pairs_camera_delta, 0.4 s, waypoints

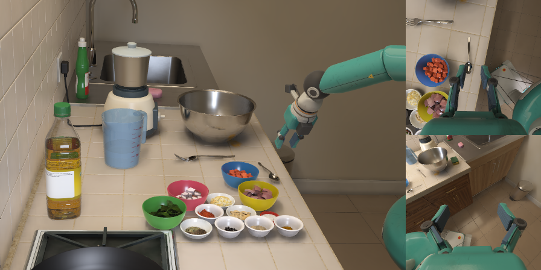R 736 -250 1794, -81 29 51, 44 -28 85, 96. L 232 19 1522, -22 61 76, 96 -2 29, 32. Camera 696, 8 -92 -38

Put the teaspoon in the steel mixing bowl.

R: position x=+0 y=+0 z=+0 rotation rx=+0.0 ry=+0.0 rz=-0.1 | L: position x=-42 y=+57 z=+89 rotation rx=-10.1 ry=+0.9 rz=-3.8
